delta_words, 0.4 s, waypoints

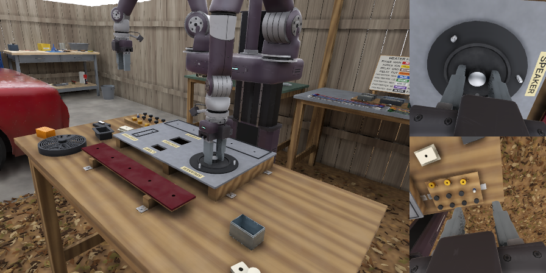R -374 145 1273, 0 100 0, -73 0 68, 45. L 45 346 744, 0 100 0, -77 0 -64, 38. Base. Camera 413, 2 35 94, 100 -5 0

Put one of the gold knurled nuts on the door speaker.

R right 2 down 5 near 1 ccw 1 close 7 L right 2 up 6 tipaway 0 B500500500
